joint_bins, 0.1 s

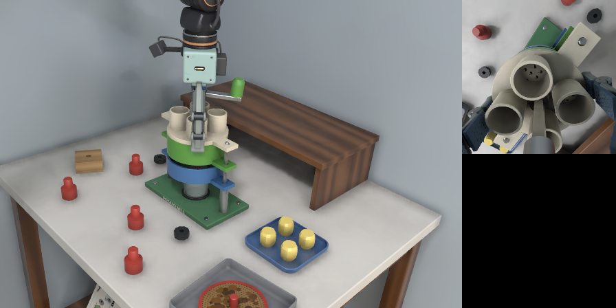R joints -8 37 -8 87 5 57 37, 580 18 156, -1 -1 -100, 63 78 -1, 123. Torso joints 328. Base. Camera -9 -680 607, 62 63 -48, 73 -68 6

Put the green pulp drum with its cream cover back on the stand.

128 128 128 129 128 126 128 194 128 128 128 128
